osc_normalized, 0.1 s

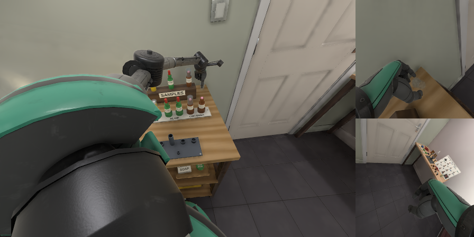R 391 -370 272, 0 0 -100, 98 18 0, 10, tips 15 29 125, 15 65 125, 6 43 74, -10 40 66, -21 39 59. L 606 614 41, 0 0 -100, -69 -72 0, 27, tips 15 -18 124, 15 -76 126, 6 -44 74, -10 -40 66, -21 -39 59. Base. Head 57 42. Camera 94 70 469, 33 62 -71, 83 -55 -10

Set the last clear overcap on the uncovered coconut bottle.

[0.000, 0.000, 0.000, 0.000, 0.000, 0.000, 0.79, 0.000, 0.000, 0.000, 0.000, 0.000, 0.000, 0.000, 0.000, 0.000, 0.000, 0.000, 0.000, 0.000, 0.000, 0.000, 0.000, 0.000, 0.000, 0.000, 0.000, 0.000, 0.47, 0.000, -0.010, 0.000, 0.000, 0.015, 0.000, 0.000, 0.000, 0.000, 0.000, 0.000, 0.000, 0.000, 0.000, 0.000, 0.000, 0.000, 0.000, 0.000, 0.000]
